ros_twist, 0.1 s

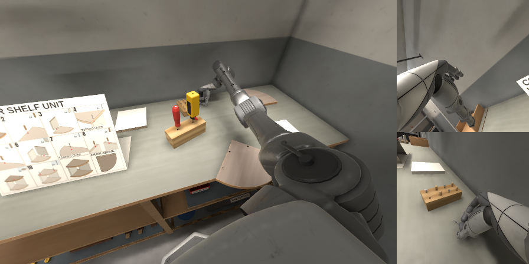R 737 -463 7, -20 35 -91, 87 49 0, 0, tips 18 42 121, 19 61 122, 7 48 70, -11 45 63. L 643 496 391, 69 32 -65, -68 -2 -73, 104, tips 9 10 133, 25 -112 135, 7 -113 135, -11 -113 131. Base. Head -33 45. Camera 124 -44 513, 59 -38 -72, -54 -84 0

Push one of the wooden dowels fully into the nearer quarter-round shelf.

right_twist: {linear: {x: 0.005, y: 0.001, z: 0.029}, angular: {x: 0.00, y: 0.00, z: 0.00}}
right_gripper: {position: 0.001}
right_thumb: {thumb_x: 0.000, thumb_y: 0.000, thumb_z: 0.000}
right_index: {index_x: 0.000, index_y: 0.000, index_z: 0.000}
right_middle: {middle_x: 0.000, middle_y: -0.006, middle_z: 0.040}
right_ring: {ring_x: 0.000, ring_y: -0.010, ring_z: 0.044}
left_twist: {linear: {x: 0.000, y: 0.000, z: 0.000}, angular: {x: 0.00, y: 0.00, z: 0.00}}
left_gripper: {position: 0.104}
left_thumb: {thumb_x: 0.000, thumb_y: 0.000, thumb_z: 0.000}
left_index: {index_x: 0.000, index_y: 0.000, index_z: 0.000}
left_middle: {middle_x: 0.000, middle_y: 0.000, middle_z: 0.000}
left_ring: {ring_x: 0.000, ring_y: 0.000, ring_z: 0.000}
cmd_vel: {linear: {x: 0.000, y: 0.000}, angular: {z: 0.00}}
head: {pan: 0.00, tilt: 0.00}
